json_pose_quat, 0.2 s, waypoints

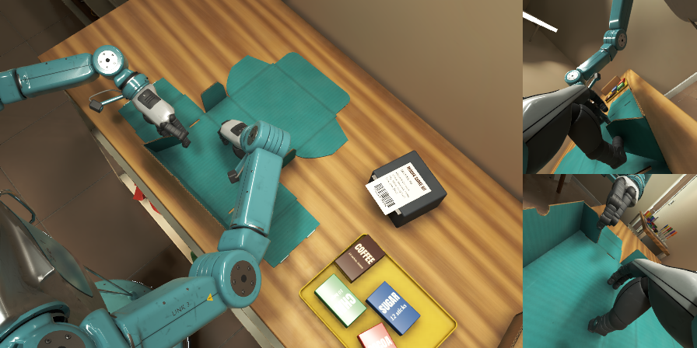R 560 -18 796, 1 1 -100, 18 98 1, 72, tips 15 1 124, 20 88 125, 4 88 125. L 470 75 843, 4 -50 -86, -7 86 -50, 36, tips 15 -12 111, 15 -82 112, 6 -43 75. Base. Camera 217 -461 1858, 29 31 -90, 71 -71 -2
{"right": {"position": [0.560, -0.018, 0.796], "rotation": [0.005, 0.090, 0.996, 0.003], "gripper": 0.072, "thumb": [0.015, 0.001, 0.124], "index": [0.020, 0.088, 0.125], "middle": [0.004, 0.088, 0.125]}, "left": {"position": [0.470, 0.075, 0.843], "rotation": [0.012, -0.042, 0.964, -0.261], "gripper": 0.036, "thumb": [0.015, -0.012, 0.111], "index": [0.015, -0.082, 0.112], "middle": [0.006, -0.043, 0.075]}, "base": [0.000, 0.000, 0.000]}

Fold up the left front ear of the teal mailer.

{"right": {"position": [0.555, -0.022, 0.778], "rotation": [-0.001, 0.089, 0.996, 0.001], "gripper": 0.068, "thumb": [0.015, 0.006, 0.124], "index": [0.021, 0.088, 0.125], "middle": [0.004, 0.089, 0.125]}, "left": {"position": [0.458, 0.050, 0.831], "rotation": [0.005, -0.035, 0.981, -0.191], "gripper": 0.035}}
